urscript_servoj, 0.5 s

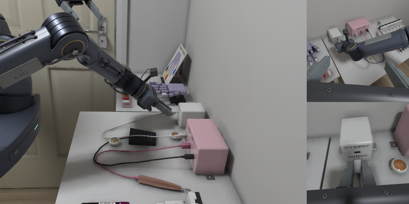R joints -35 78 12 68 74 -45 107, 613 205 55, 79 10 -60, 13 -99 0, 15. L joints 1 -38 -9 123 14 54 132, 315 252 366, 68 -41 -61, -46 -88 7, 110. Torso joints 491. Camera 564 -756 572, -1 89 -45, 100 4 6
servoj([-0.6140, 1.3540, 0.2159, 1.1929, 1.2906, -0.7925, 1.8761]) # right
rq_move(220) # right
servoj([0.0118, -0.6574, -0.1537, 2.1413, 0.2435, 0.9358, 2.3098]) # left
rq_move(0) # left
set_torso([0.491])

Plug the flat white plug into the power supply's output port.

servoj([-0.6064, 1.3692, 0.2181, 1.1538, 1.3035, -0.7821, 1.8437]) # right
rq_move(255) # right
servoj([0.0121, -0.6578, -0.1527, 2.1416, 0.2435, 0.9357, 2.3104]) # left
